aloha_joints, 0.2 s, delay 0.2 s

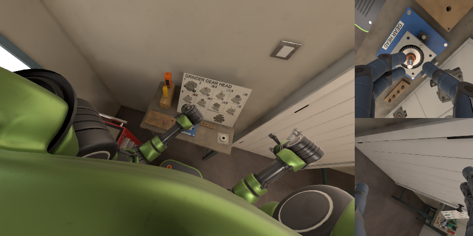R joints 31 -10 130 0 -110 0, 436 -433 242, 66 -39 -64, 55 -33 77, 126, tips 0 -75 146, 12 74 147, -12 74 147. L joints -31 -6 109 -36 -85 -116, 431 83 115, 0 0 -100, 81 58 0, 22, tips 0 21 146, 12 -19 147, -12 -19 146. Torso joints 755. Base. Head 20 66. Camera 88 19 918, 38 14 -91, 34 -94 0
[-0.549, -0.104, 1.894, -0.634, -1.487, -2.018, 0.18, 0.000, 0.021, 0.146, 0.012, -0.019, 0.147, -0.012, -0.019, 0.146, 0.537, -0.176, 2.271, -0.002, -1.919, -0.001, 1.00, 0.000, -0.075, 0.146, 0.012, 0.074, 0.147, -0.012, 0.074, 0.147, 0.755, 0.000, 0.000, 0.000, 0.350, 1.151]

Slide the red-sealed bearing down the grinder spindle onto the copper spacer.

[-0.450, -0.136, 1.877, -0.687, -1.585, -1.825, 0.18, 0.000, 0.021, 0.146, 0.012, -0.019, 0.147, -0.012, -0.019, 0.146, 0.537, -0.176, 2.271, -0.002, -1.919, -0.001, 1.00, 0.000, -0.075, 0.146, 0.012, 0.074, 0.147, -0.012, 0.074, 0.147, 0.755, 0.000, 0.000, 0.000, 0.350, 1.150]
